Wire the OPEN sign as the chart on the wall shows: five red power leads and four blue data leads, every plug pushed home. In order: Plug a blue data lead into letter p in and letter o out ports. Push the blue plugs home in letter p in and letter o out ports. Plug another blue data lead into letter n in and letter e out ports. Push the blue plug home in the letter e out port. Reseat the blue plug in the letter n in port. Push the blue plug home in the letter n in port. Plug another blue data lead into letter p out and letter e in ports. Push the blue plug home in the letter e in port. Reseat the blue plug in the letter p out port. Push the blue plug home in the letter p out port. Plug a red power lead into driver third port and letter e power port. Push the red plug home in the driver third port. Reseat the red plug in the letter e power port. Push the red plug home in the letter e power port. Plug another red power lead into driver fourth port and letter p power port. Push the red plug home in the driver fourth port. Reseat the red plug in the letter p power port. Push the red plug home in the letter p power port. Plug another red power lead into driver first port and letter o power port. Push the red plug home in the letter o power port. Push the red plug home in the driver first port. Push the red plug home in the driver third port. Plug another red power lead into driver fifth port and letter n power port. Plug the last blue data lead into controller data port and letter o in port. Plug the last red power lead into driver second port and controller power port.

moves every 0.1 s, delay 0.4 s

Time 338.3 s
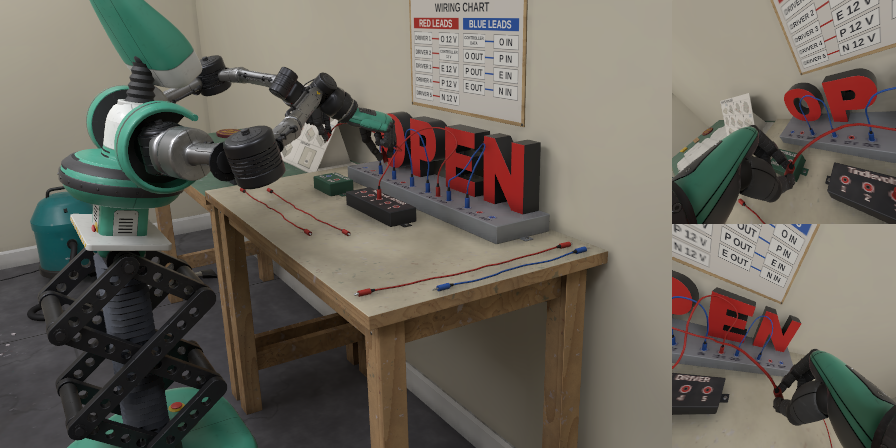C518 R523589658518595525598480503000t514536625i516558626m507545564r490543557l478541552e461568565 L488589732529594515475523406000t514465625i516442626m506456565r490458557l479459552e406550759

R499498529516505502500 L531498511493491486500t501492498i502509497
R500505530515505502500 L536504514493491486500t501490497i502510496m500499499
R501512530515505502500 L540511515493492486500t501489496i502512496r500500499l500499499
R502522527513504502500 L539521516494493487500t501487496i501513496e513516487
R504532522510503501500i501491497m500500501l501500501 L535530515496495490500t502485495i502514495m500500499r500499499
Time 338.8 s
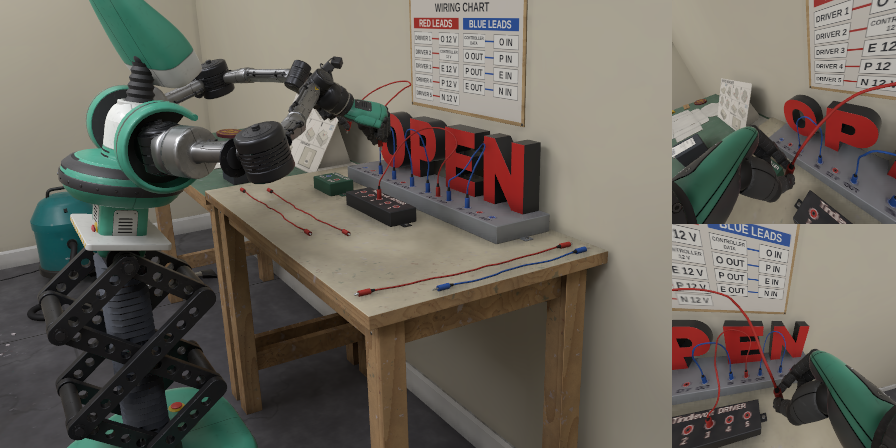C518 R521583673518584551598486489000t514536625i516558626m507545564r490543557l478541552e466567571 L503584736551586509496512401000t514465625i516443626m506456565r490458557l479459552e409552758

R504540516508502500500t502510497i501489496l501500500 L527538512497496493500t502484495i502516494
R502545510505501500500t502511497i502488496m500500499r500500499e502514505 L519544508498498495500
R501539505t502513496i502487495l500500499 L511538505
R500529502501500500500t502515495i502486495 L504528502
R499518500t502510497i501490497m500500499 L500517500500500499500t502487496i502513495
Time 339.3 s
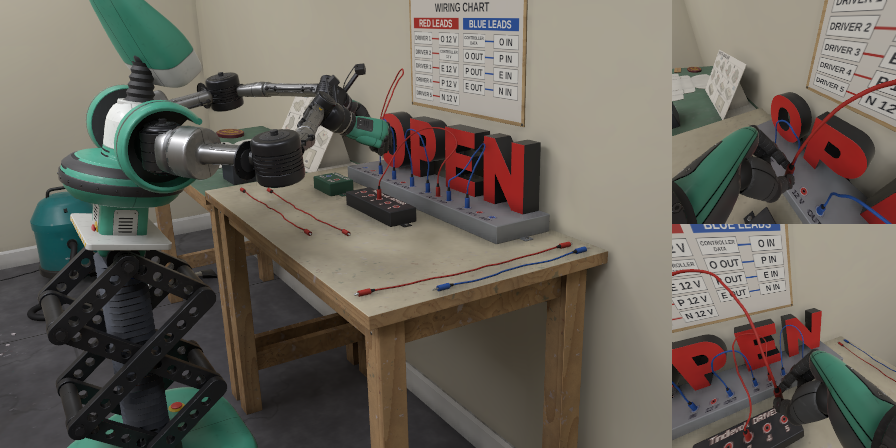C518 R523594688520571568598493479000t514536625i516558626m507545565r490543557l478541552e470572578 L524594744567574508511500401000t514464624i516443626m506455563r490457556l478458551e416561750

R499509500t502508498i501493498 L499509500t502491497i502509497
Rt501508498m500500501r500500501l501500501 Lt502492498i501507498
Ri501492497 L500501500m500500501r500501501
Ll500501501
hold
